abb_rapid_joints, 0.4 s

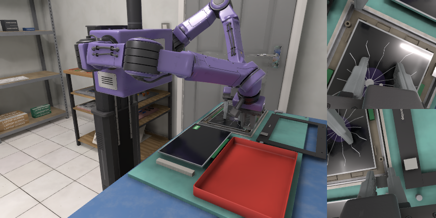R joints 95 17 74 79 -47 -67 -21, 535 52 61, -4 43 -90, 100 4 -2, 23. L joints 138 27 19 120 -21 -20 -49, 449 133 38, 12 -41 -91, -96 -28 0, 47. Torso joints 710. Base. Camera 738 -745 400, -55 76 -35, 81 59 -1
T_ROB_R: MoveAbsJ [94.9,17.2,74.1,78.7,-47.1,-66.7,-20.8], vmax, fine, tool0;
T_ROB_R: g_MoveTo 22.9;
T_ROB_L: MoveAbsJ [138.1,26.9,18.5,120.3,-21.1,-20.2,-48.8], vmax, fine, tool0;
T_ROB_L: g_MoveTo 47.1;
Set_torso [709.7];
Set_base [0.0,0.0,0.0];

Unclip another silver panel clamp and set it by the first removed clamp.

T_ROB_R: MoveAbsJ [89.0,9.4,77.0,57.9,-42.7,-73.6,-30.7], vmax, fine, tool0;
T_ROB_R: g_MoveTo 0.0;
T_ROB_L: MoveAbsJ [137.0,26.6,18.6,120.0,-21.5,-19.4,-49.2], vmax, fine, tool0;
T_ROB_L: g_MoveTo 47.3;
Set_torso [712.8];
Set_base [-0.1,0.0,0.0];
